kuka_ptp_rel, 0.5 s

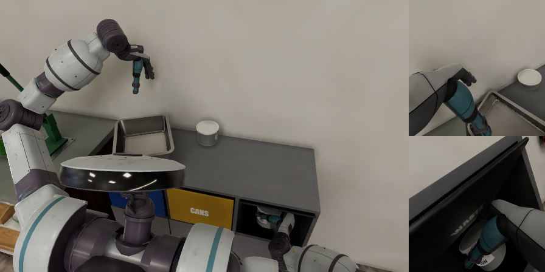R joints 110 87 -121 133 -37 -53 -169, 603 -355 748, 71 58 -40, 63 -77 0, 104, tips 19 -3 155, 29 123 155, 4 119 156. L joints 148 52 -72 101 82 -97 47, 736 252 1245, 0 0 -100, -100 0 0, 119, tips 21 14 152, 30 -130 154, 6 -130 154. Torso joints 292. Camera -163 -262 1721, 77 21 -61, 26 -97 -1

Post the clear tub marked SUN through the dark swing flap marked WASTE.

R: PTP_REL {A1 0.02, A2 -0.08, A3 0.14, A4 -0.21, A5 0.12, A6 0.18, A7 0.03}
R: GRIP(113.1)
R: SET_thumb({thumb_x 0.5, thumb_y -9.6, thumb_z -2.7})
R: SET_index({index_x 0.1, index_y 7.6, index_z -3.6})
R: SET_middle({middle_x -0.2, middle_y 8.6, middle_z -0.1})
